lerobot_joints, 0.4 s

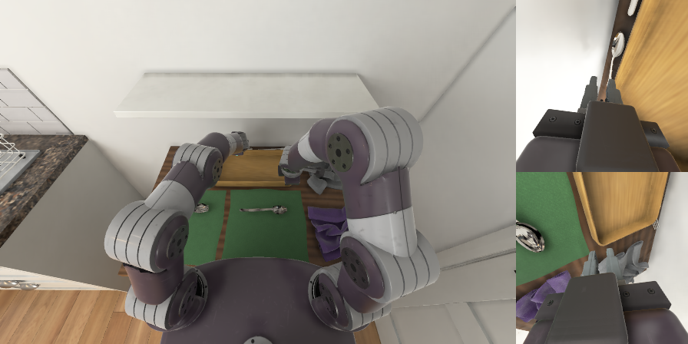R joints -17 10 24 115 -55 18 -19, 454 -129 102, 41 -15 -90, 91 -1 41, 18. L joints -15 24 59 46 -64 21 -17, 660 101 76, 69 15 -71, -71 1 -70, 20. Torso joints 663. Base. Head 0 52. Camera 18 0 692, 61 0 -79, 0 -100 0
{"right_j1.pos": -17.1, "right_j2.pos": 9.8, "right_j3.pos": 23.6, "right_j4.pos": 114.8, "right_j5.pos": -55.3, "right_j6.pos": 18.3, "right_j7.pos": -19.5, "right_grip.pos": 20, "left_j1.pos": -15.2, "left_j2.pos": 24.0, "left_j3.pos": 58.9, "left_j4.pos": 45.7, "left_j5.pos": -64.3, "left_j6.pos": 21.1, "left_j7.pos": -16.6, "left_grip.pos": 21, "t1.pos": 663.2, "forward.pos": 0.0, "left.pos": 0.0, "turn_left.pos": 0.0, "pan.pos": 0.0, "tilt.pos": 52.1}

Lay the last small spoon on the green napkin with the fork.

{"right_j1.pos": -17.1, "right_j2.pos": 9.8, "right_j3.pos": 23.6, "right_j4.pos": 114.8, "right_j5.pos": -55.3, "right_j6.pos": 18.3, "right_j7.pos": -19.5, "right_grip.pos": 20, "left_j1.pos": -14.9, "left_j2.pos": 28.6, "left_j3.pos": 52.6, "left_j4.pos": 47.1, "left_j5.pos": -59.4, "left_j6.pos": 21.3, "left_j7.pos": -21.5, "left_grip.pos": 21, "t1.pos": 663.2, "forward.pos": 0.1, "left.pos": -0.1, "turn_left.pos": 0.0, "pan.pos": 0.1, "tilt.pos": 52.0}
